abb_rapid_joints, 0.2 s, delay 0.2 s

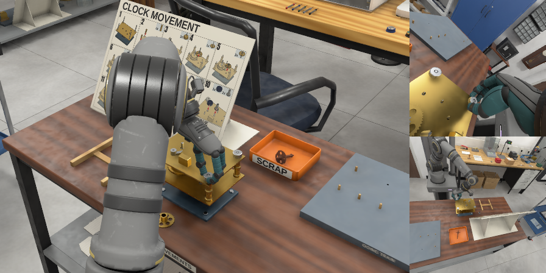R joints -22 28 18 91 -32 93 145, 413 153 119, 0 0 -100, -14 -99 0, 10, tips 13 27 104, 21 49 105, 5 50 105. Torso joints 531. Base. Camera -143 -296 702, 63 52 -57, 63 -78 -1
MoveAbsJ [-21.9,27.6,18.3,90.9,-32.0,92.9,145.5], vmax, fine, tool0;
g_MoveTo 9.9;
Set_thumb [13.2,27.1,104.0];
Set_index [21.2,48.8,105.2];
Set_middle [5.4,50.4,104.7];
Set_torso [530.5];
Set_base [0.0,0.0,0.0];

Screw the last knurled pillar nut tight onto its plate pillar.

MoveAbsJ [-21.8,25.6,18.8,93.8,-34.2,90.2,141.6], vmax, fine, tool0;
g_MoveTo 12.2;
Set_thumb [13.4,25.5,104.1];
Set_index [21.1,50.7,105.4];
Set_middle [5.4,51.9,104.7];
